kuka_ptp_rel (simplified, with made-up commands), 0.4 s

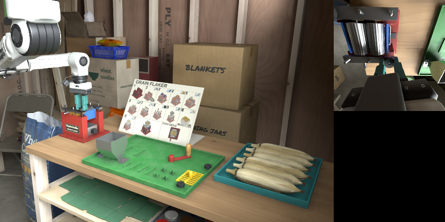R joints -83 72 90 91 -72 -90 -20, 731 270 165, 0 0 -100, 20 -98 0, 26. Torso joints 554. Base. Camera -237 -798 544, 82 50 -27, 52 -85 2

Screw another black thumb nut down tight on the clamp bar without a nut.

PTP_REL {A1 0.37, A2 3.23, A3 3.28, A4 -0.16, A5 -3.09, A6 3.21, A7 43.98}
GRIP(0.0)
